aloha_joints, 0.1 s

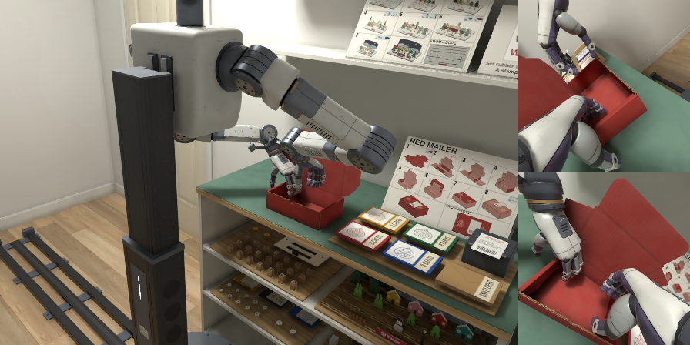R joints 40 53 -86 126 6 -72 86, 407 -170 987, 1 0 -100, 100 1 1, 49, tips 15 14 124, 21 79 125, 4 79 125, -12 79 122, -27 81 109. L joints 28 12 -49 77 -120 66 121, 456 -29 907, 0 0 -100, 7 100 0, 83, tips 15 2 124, 21 -96 126, 4 -95 126, -13 -97 121, -27 -94 107. Torso joints 925. Base. Camera -675 -896 1590, 69 60 -40, 67 -74 4
[0.482, 0.213, -0.863, 1.337, -2.101, 1.151, 2.109, 0.86, 0.015, 0.002, 0.124, 0.021, -0.096, 0.126, 0.004, -0.095, 0.126, -0.013, -0.097, 0.121, -0.027, -0.094, 0.107, 0.703, 0.927, -1.509, 2.191, 0.101, -1.262, 1.496, 0.52, 0.015, 0.014, 0.124, 0.021, 0.079, 0.125, 0.004, 0.079, 0.125, -0.012, 0.079, 0.122, -0.027, 0.081, 0.109, 0.925, 0.000, 0.000, 0.000]

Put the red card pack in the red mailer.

[0.498, 0.258, -0.844, 1.484, -2.100, 1.240, 2.209, 0.86, 0.015, 0.002, 0.125, 0.021, -0.096, 0.125, 0.004, -0.096, 0.126, -0.013, -0.096, 0.122, -0.027, -0.094, 0.107, 0.704, 0.927, -1.509, 2.193, 0.103, -1.263, 1.495, 0.51, 0.015, 0.014, 0.124, 0.021, 0.078, 0.125, 0.004, 0.079, 0.125, -0.012, 0.079, 0.122, -0.027, 0.081, 0.109, 0.924, 0.000, 0.000, 0.000]
